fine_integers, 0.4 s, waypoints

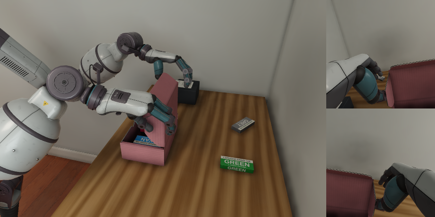R 824 -37 175, 48 26 -84, 86 -36 37, 50, tips 21 22 154, 30 93 155, 6 93 155. L 865 226 174, 38 -40 -84, -92 -8 -38, 50, tips 21 -23 153, 30 -93 155, 6 -93 155. Base. Camera 889 -539 534, -9 85 -51, 100 9 -1
82446,-3748,17537,23768,17376,8625,5035,2063,2238,15360,2992,9302,15459,597,9326,15457,86464,22610,17430,21111,-21259,8959,4959,2067,-2315,15298,2961,-9316,15476,587,-9312,15493,0,0,0

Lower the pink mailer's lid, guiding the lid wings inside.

82944,-1775,17335,22671,20807,8683,5055,2147,2227,15371,2987,9281,15455,600,9332,15452,86345,20535,17260,17985,-22700,7983,5105,2230,-2172,15398,2958,-9322,15473,589,-9318,15489,-15,4,1
